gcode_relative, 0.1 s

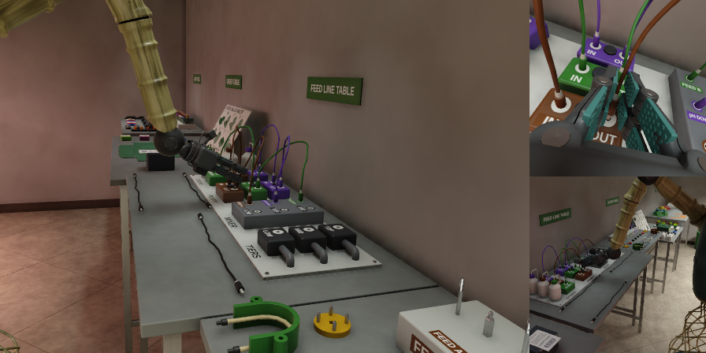R 855 -154 93, 88 -17 -45, -19 -98 0, 12. Camera 215 -1279 378, 54 82 -22, 84 -54 4

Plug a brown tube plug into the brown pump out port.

G91 G1 X-1.9 Y0.3 Z0.3 A0.2 B0.6 C0.0 S10.3
